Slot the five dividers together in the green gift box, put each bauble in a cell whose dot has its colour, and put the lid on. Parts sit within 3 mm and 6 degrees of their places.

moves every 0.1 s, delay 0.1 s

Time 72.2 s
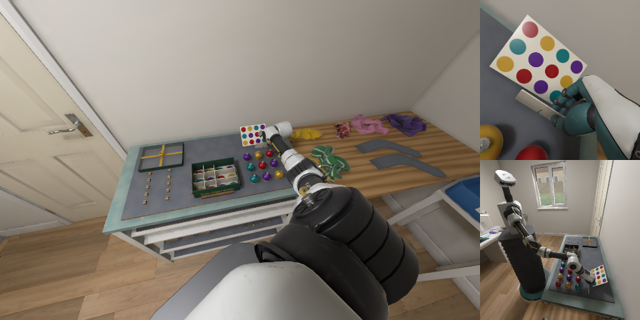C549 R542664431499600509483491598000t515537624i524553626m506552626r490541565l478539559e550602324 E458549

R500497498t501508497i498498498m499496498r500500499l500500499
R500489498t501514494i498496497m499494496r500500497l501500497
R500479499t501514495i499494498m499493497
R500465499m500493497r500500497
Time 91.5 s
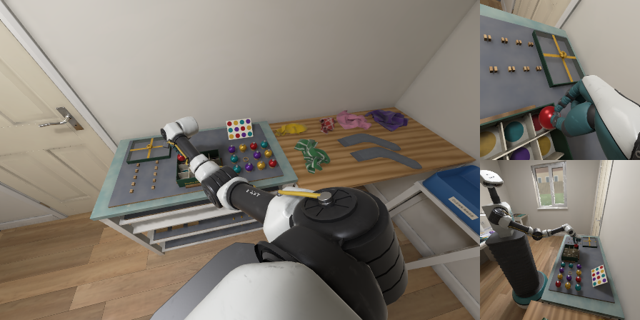C549 R424647394500600500417500555000t515536624i516557625m506544563r490542556l478541551e487599314 E458549

R501521499
R501523499
R500519499
R500513499
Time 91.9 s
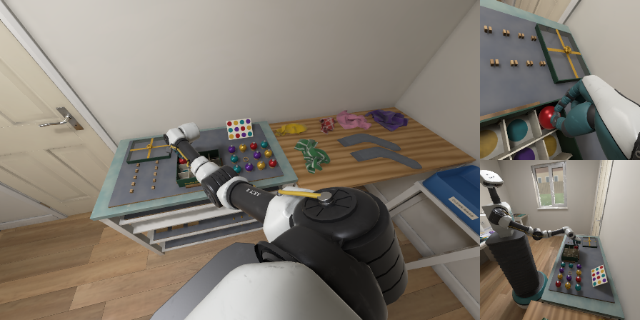C549 R424654394500600500417500555000t515536624i516557625m506544563r490542556l478541551e487599315 E458549

R500505499
hold
hold
R500499498t501509497i501491497r500501500l500501500
R500500498t500503499i500497499l500501500
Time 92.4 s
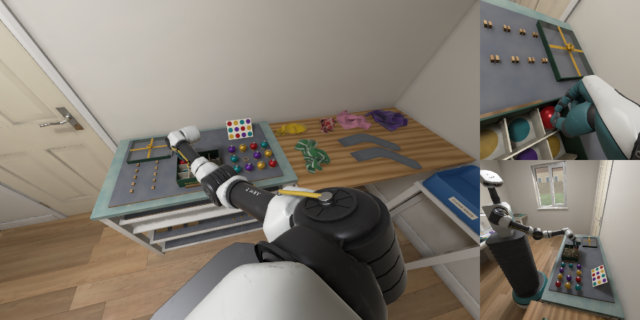C549 R424658395500600500417500555000t515536624i516557625m506544563r490542556l478541551e486598315 E458549

R500500498t500499500i500501500r500499500l500499500
R500497499t500497500i500503500r500499500l500499500
R501487499t500496500i500504500
R505477499
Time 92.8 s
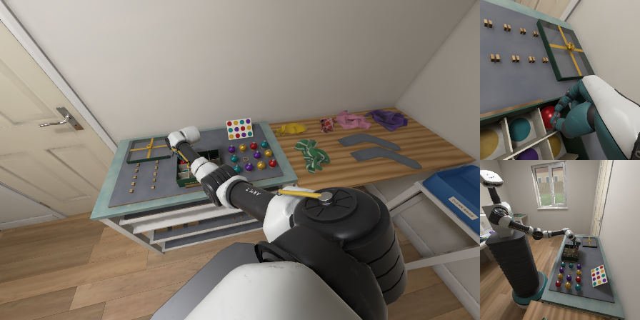C549 R424658394500600500417500555003t515534624i516559626m506544563r490541556l478541551e486598315 E458549

R521476501m500500502r500499502l501500501
R540483502500501500500m500500504r500499504l501499503
R554491504500502500500m500497506r500499507
R558496504499502500500m500499507l501499505
